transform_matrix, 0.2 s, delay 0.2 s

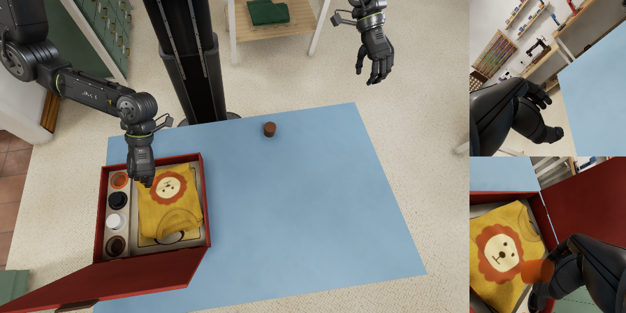R 426 -128 917, 8 -41 -91, 98 19 0, 23, tips 13 15 104, 13 63 105, 5 38 52, -8 35 47, -18 35 43. L 238 509 1003, 25 6 -97, -95 -20 -26, 40, tips 12 -13 104, 18 -66 105, 3 -66 105, -10 -66 102, -23 -68 92. Base. Camera 666 118 1529, -40 1 -91, 11 99 -4
right matrix: -0.177 0.981 0.080 0.426 0.892 0.194 -0.408 -0.128 -0.416 -0.001 -0.909 0.917; gripper: 0.023; thumb: 0.013 0.015 0.104; index: 0.013 0.063 0.105; middle: 0.005 0.038 0.052; ring: -0.008 0.035 0.047; little: -0.018 0.035 0.043
left matrix: 0.203 -0.947 0.249 0.238 -0.979 -0.195 0.058 0.509 -0.006 -0.256 -0.967 1.003; gripper: 0.040; thumb: 0.012 -0.013 0.104; index: 0.018 -0.066 0.105; middle: 0.003 -0.066 0.105; ring: -0.010 -0.066 0.102; little: -0.023 -0.068 0.092
base: 0.000 0.000 0.000

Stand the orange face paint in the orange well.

right matrix: 0.083 0.996 -0.040 0.437 0.902 -0.092 -0.421 -0.176 -0.423 -0.001 -0.906 0.918; gripper: 0.008; thumb: 0.014 0.030 0.101; index: 0.014 0.049 0.103; little: -0.018 0.034 0.044
left matrix: 0.203 -0.947 0.250 0.237 -0.979 -0.195 0.058 0.509 -0.007 -0.256 -0.967 1.003; thumb: 0.012 -0.012 0.105; middle: 0.003 -0.067 0.105; ring: -0.011 -0.066 0.103
